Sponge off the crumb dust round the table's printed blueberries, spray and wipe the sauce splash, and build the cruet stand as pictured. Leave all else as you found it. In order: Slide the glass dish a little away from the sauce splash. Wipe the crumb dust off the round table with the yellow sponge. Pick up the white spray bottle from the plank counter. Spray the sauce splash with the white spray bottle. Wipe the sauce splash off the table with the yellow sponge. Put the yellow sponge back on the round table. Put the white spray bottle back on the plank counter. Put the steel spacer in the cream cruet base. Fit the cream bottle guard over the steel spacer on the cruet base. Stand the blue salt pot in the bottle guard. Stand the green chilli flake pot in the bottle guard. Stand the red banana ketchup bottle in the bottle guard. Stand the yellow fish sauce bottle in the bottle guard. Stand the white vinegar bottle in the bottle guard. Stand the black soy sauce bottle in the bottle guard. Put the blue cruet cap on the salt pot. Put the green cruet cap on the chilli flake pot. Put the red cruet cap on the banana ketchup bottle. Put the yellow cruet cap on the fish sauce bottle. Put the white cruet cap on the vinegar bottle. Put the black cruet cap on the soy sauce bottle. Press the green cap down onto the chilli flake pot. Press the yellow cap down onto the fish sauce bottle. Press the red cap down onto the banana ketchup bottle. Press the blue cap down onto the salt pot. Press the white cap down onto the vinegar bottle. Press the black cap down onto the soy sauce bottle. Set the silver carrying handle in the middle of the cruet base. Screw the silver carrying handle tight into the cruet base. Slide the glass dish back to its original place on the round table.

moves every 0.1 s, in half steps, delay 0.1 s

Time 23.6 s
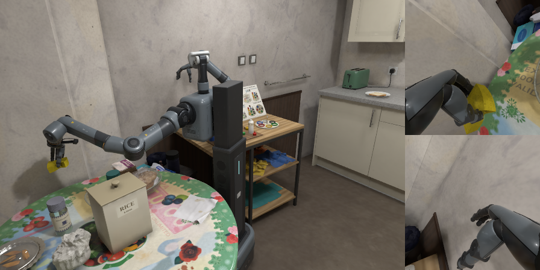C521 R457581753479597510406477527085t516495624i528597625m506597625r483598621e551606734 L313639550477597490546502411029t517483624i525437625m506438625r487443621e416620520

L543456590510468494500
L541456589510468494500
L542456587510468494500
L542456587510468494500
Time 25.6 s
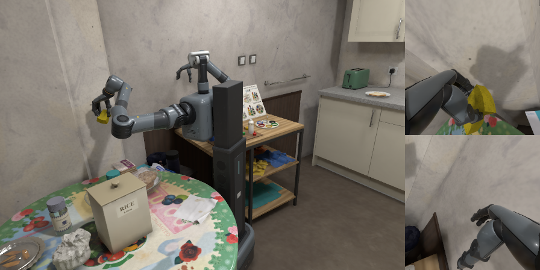C521 R457581753479597510406477527085t516495624i528597625m506597625r483598621e551606734 L346605616493600501597507478029t517483624i525437625m506438625r487443621e401595531

R500478500e500478500 L500478500e500476500
R500462500e500462500 L500462500e500460500
R501452498e500452500 L500452500e499452502
R501446498e499446502 L500446500e497448501
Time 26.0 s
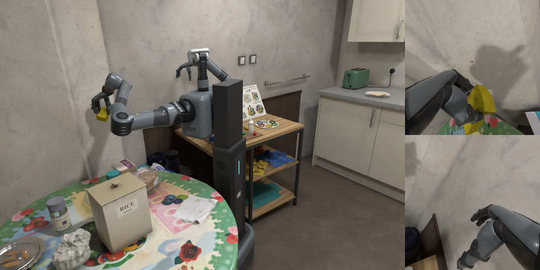C521 R457574753479597510406477527085t516495624i528597625m506597625r483598621e551598734 L346597617493600501597507478029t517483624i525437625m506438625r487443621e401588531

R500446500e499448502 L500448500e499452502
R500456500e499456502 L500454500e497460501
R500468500e501468498 L500468500e501464498
Re498484499 L500484500e504472498
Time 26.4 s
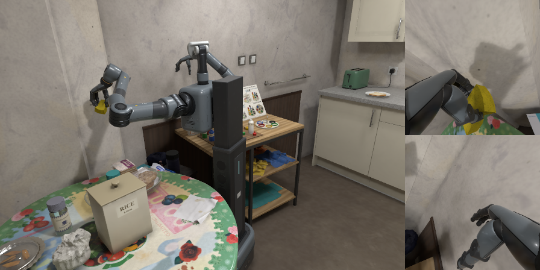C521 R457565753479597510406477527085t516495624i528597625m506597625r483598621e551588734 L346588617493600502597507478029t517483624i525437625m506438625r487443621e401578531

Le502494497
hold
hold
hold
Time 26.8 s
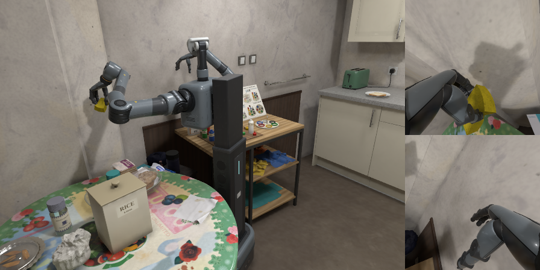C521 R457564753479597510406477527085t516495624i528597625m506597625r483598621e551588734 L346587617493600502597507478029t517483624i525437625m506438625r487443621e401577531

hold
B500500504
B500500508
B500500509
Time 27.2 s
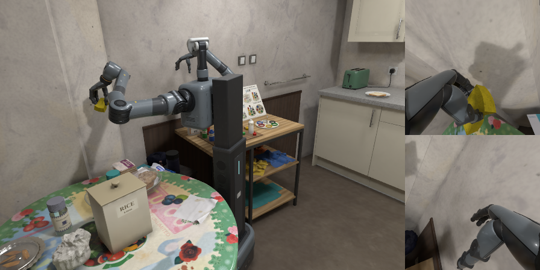C521 R455564752479597510406477526085t516495624i528597625m506597625r483598621e550588735 L346587615493600501597508479029t517483624i525437625m506438625r487443621e402577530

B499500508
B495500513
B489500526
L503498495500498500500 B483499541
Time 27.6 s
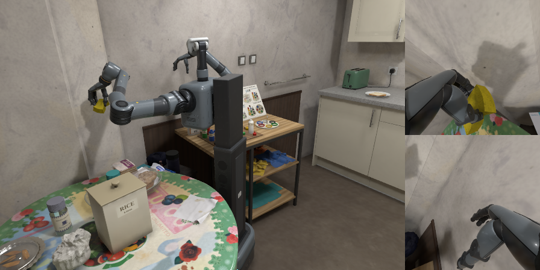C521 R451564750478597509405477522085t516495624i528597625m506597625r483598621e546588735 L347587608493600501598507483029t517483624i525437625m506438625r487443621e407577524

R504496493 B479499554
R500496493 L503498490 B475499562
R498498496 B472498569
B470498574
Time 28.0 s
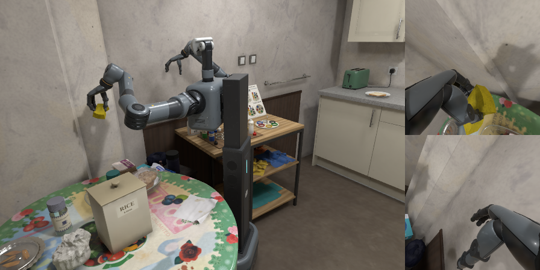C521 R434564729477597504403477501085t516495624i528597625m506597625r483598621e532588736 L363587568493600499600507505029t517483624i525437625m506438625r487443621e434577503

B469498574
R503498499 L503498499 B470498571
B472498568
B475498562
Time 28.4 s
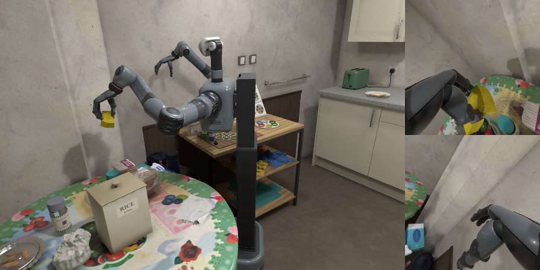C521 R423563708476597500404477483085t516495624i528597625m506597625r483598621e516588734 L385587537493600498597507524029t517483624i525437625m506438625r487443621e472577485

B478499551
R498502503 L497500505 B483499540
B488499528
R500502504 B494500515
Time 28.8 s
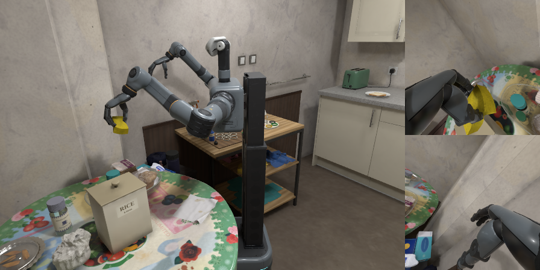C521 R419563693477597497407477471085t516495624i528597625m506597625r483598621e507588730 L402587519493600497593507536029t517483624i525437625m506438625r487443621e495577478

R497502505 L495502504
hold
hold
hold
